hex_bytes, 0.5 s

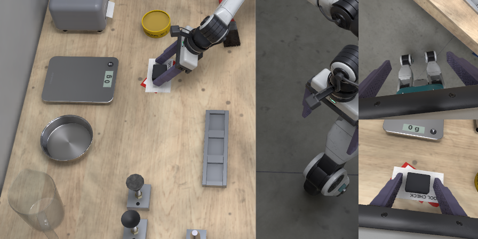R -145 1415 1047, -64 77 4, 7 0 100, 71. L 285 1205 700, 0 100 0, -66 0 75, 128. Camera 1439, -5 85 52, 100 6 0

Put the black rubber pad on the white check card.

81D8037C8800800800082800800800800800800000
